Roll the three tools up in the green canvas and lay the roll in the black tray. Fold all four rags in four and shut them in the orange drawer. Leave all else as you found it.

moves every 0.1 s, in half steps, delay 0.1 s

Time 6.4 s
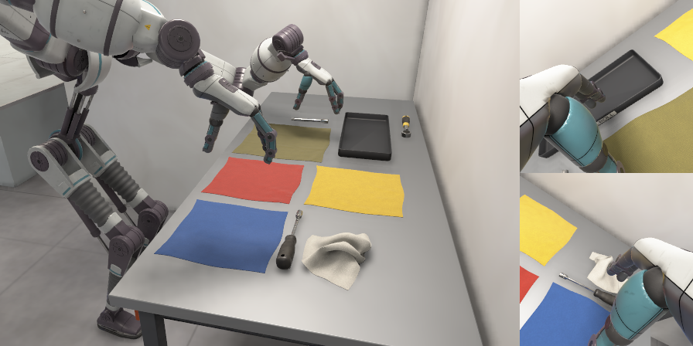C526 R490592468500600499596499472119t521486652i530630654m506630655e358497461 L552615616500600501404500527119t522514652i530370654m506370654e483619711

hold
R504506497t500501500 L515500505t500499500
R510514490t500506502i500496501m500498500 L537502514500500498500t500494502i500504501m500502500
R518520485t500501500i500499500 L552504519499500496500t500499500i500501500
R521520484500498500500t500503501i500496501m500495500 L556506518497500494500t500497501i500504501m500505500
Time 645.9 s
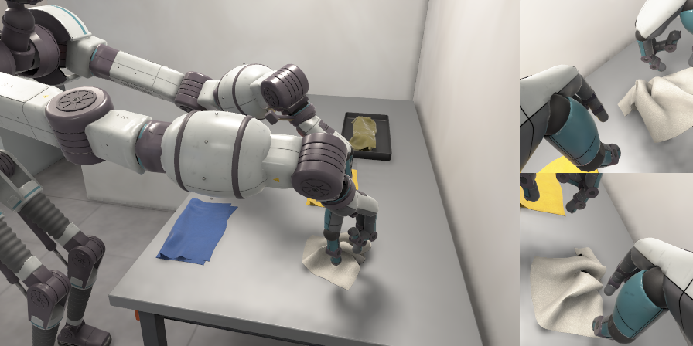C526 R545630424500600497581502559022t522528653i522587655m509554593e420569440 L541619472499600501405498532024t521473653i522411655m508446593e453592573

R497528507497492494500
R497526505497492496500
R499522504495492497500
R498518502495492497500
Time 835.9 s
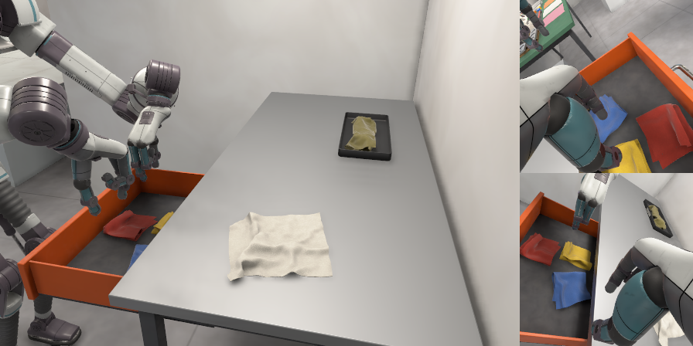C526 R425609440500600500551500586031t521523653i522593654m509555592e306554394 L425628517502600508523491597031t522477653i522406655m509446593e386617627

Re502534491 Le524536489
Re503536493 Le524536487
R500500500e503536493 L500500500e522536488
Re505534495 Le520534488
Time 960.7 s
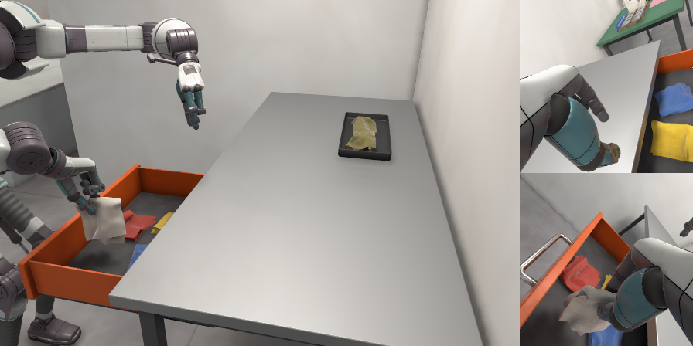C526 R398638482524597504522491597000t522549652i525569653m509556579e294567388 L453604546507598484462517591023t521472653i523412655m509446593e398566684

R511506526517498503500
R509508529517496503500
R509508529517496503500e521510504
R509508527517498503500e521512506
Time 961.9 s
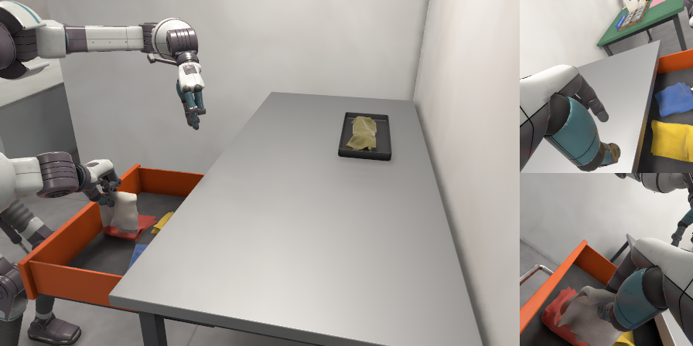C526 R403642499517593534518463591000t522549652i525569653m509556579e304578392 L453604546507598484462517591023t521472653i523412655m509446593e398567684

hold
hold
hold
hold
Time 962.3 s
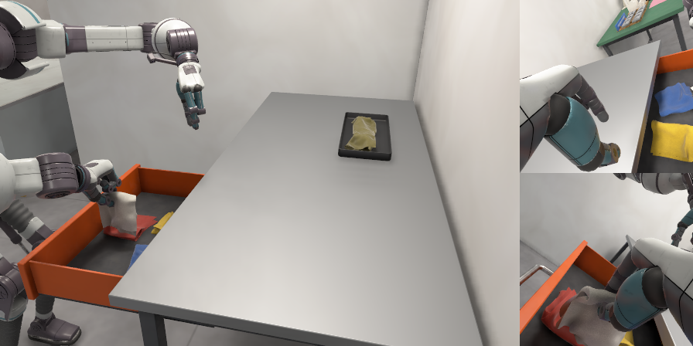C526 R403642499517592534518463591000t522549652i525569653m509556579e304578392 L453604546507598484462517591023t521472653i523412655m509446593e398567684

hold
hold
R496508491502500502500
R495514483
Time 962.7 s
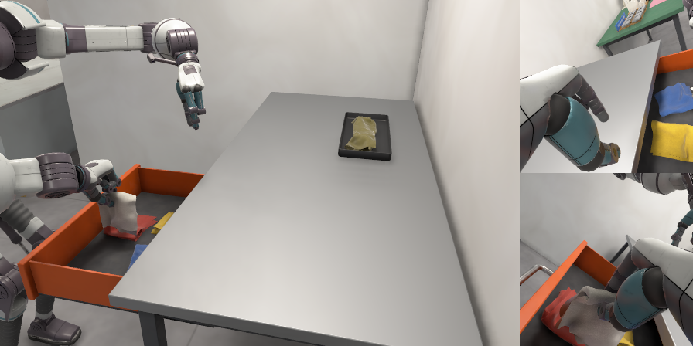C526 R403642499517592534518463591000t522549652i525569653m509556579e304578392 L453604546507598484462517591023t521472653i523412655m509446593e398567684

R494518479504500501500i503482493
R494516479
R494520479504500501500
R496518478t502519493
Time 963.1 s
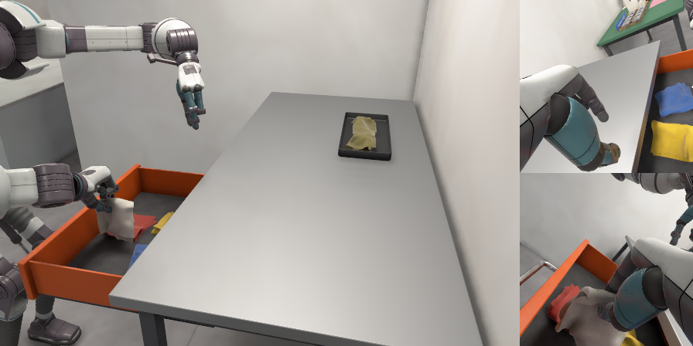C526 R401646495516592537518461590000t522549652i525570653m509556579e301580391 L453604546507598484462517591023t521472653i523412655m509446593e398567684

R496518478502500502500
R496516478500500502500
R494516479501500504500e491496498
R494516479e491496498
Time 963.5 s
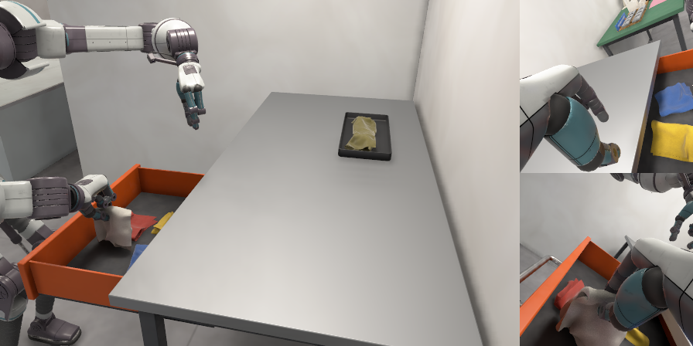C526 R400649491515591538519459589000t522549652i525570654m509556579e298581391 L453604546507598484462518591023t521472653i523412655m509446593e398567684

R496516478500500502500e494498499
R496518478501500504500
R498518476499500504500
R496520476497500505500
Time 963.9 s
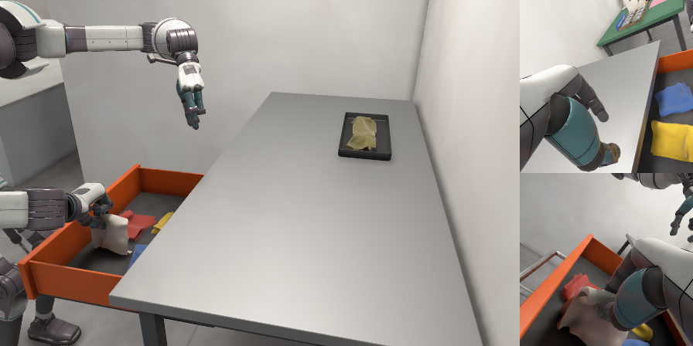C526 R399653486513591539520459589000t522549652i525570654m509556579e297581391 L453604546507598484462518591023t521472653i523412655m509446593e398566684

R496520476497500505500
R493520475
R494520477497500505500
R494520477
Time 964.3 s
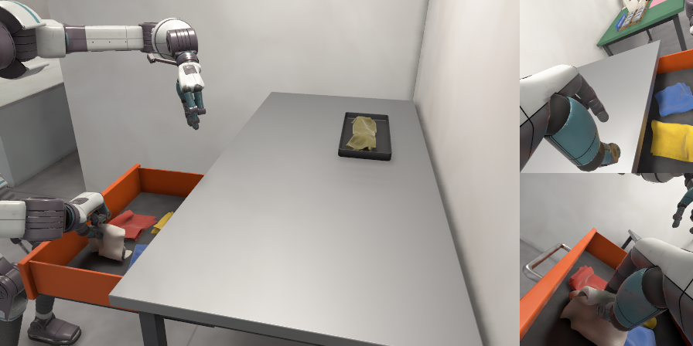C526 R398657481510592537521461590000t522549652i525570654m509556579e296581391 L453604546507598484462517591023t521472653i523412655m509446593e398566684

R496518478496500503500
R496518478496500501500
R496518480494500501500
R494518479494500501500
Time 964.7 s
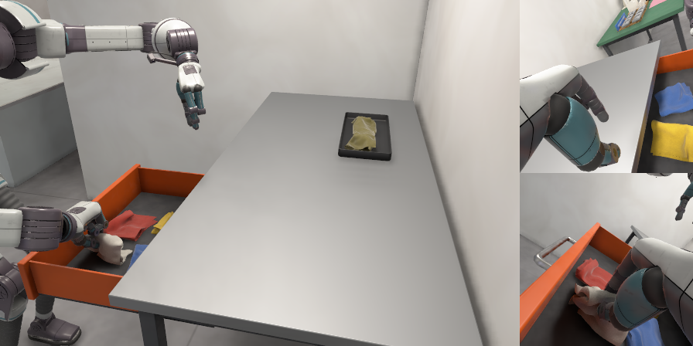C526 R397661477509593535522464591000t522549652i525570654m509556579e295582391 L453604546507598484462517591023t521472653i523412655m509446593e398566684

R494518481494500501500
R497518482494500501500
R497518484
R497516484496500503500
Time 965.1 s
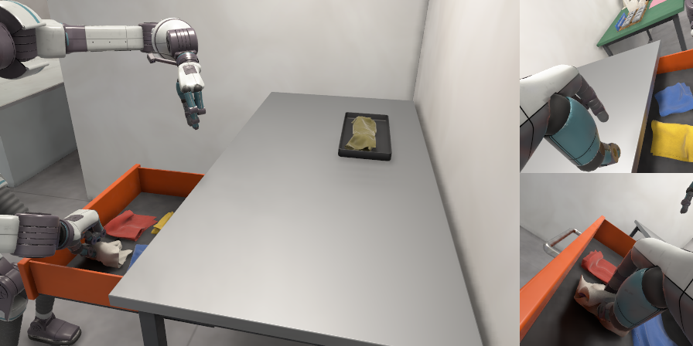C526 R396665472508595531522468592000t522549652i525570654m509556579e294582391 L453604546507598484462517591023t521472653i523412655m509446593e398566684

R496516487494500503500e502492498
R497516486494500501500
R498516488494500501500
R498514488
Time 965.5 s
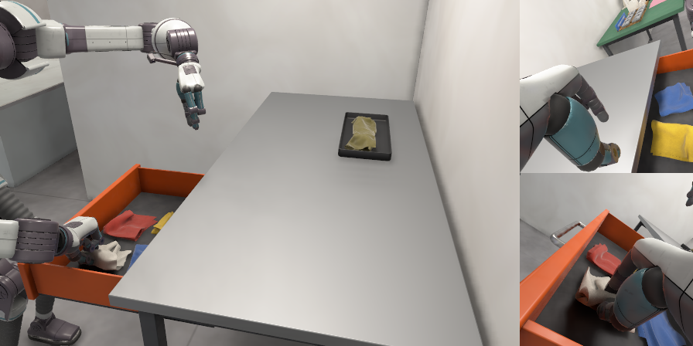C526 R395668469507596528522471593000t522549652i525570654m509556579e294581391 L453604546507598484462517591023t521472653i523412655m509446593e398567684

hold
R499504496498500500500
hold
hold
